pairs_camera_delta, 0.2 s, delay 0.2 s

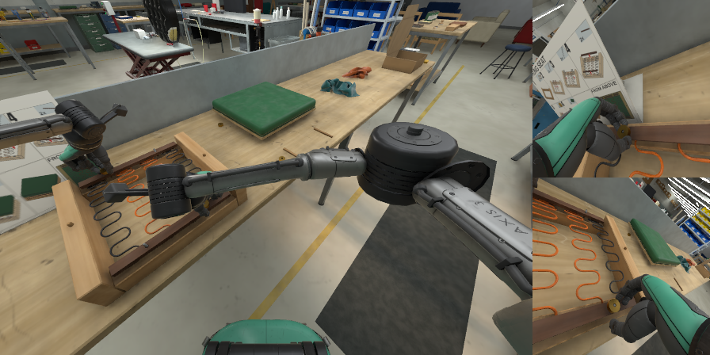R -151 69 462, 0 66 75, -2 -75 66, 34, tips 15 23 124, 24 71 125, 6 71 125, -10 40 66, -21 39 59. L -502 -24 552, -4 69 72, 96 22 -16, 16, tips 17 -32 124, 24 -64 125, 6 -63 124, -10 -40 62, -21 -40 56. Base. Head 0 38. Camera 466, 0 -68 -73

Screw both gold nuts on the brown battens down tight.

R: position x=+0 y=+0 z=+0 grip=-1 thumb thumb_x=+0 thumb_y=+0 thumb_z=+0 index index_x=+0 index_y=+0 index_z=+0 middle middle_x=+0 middle_y=+0 middle_z=+0 ring ring_x=+0 ring_y=+0 ring_z=+0 little little_x=+0 little_y=+0 little_z=+0 | L: position x=+0 y=-1 z=+0 rotation rx=+0.2 ry=+5.5 rz=+5.4 grip=-16 thumb thumb_x=-1 thumb_y=-29 thumb_z=-13 index index_x=-2 index_y=+16 index_z=-6 middle middle_x=+0 middle_y=+13 middle_z=-6 ring ring_x=+0 ring_y=-1 ring_z=-4 little little_x=+0 little_y=-1 little_z=-3 | base forward=+0 left=+0 turn_left=+0.0
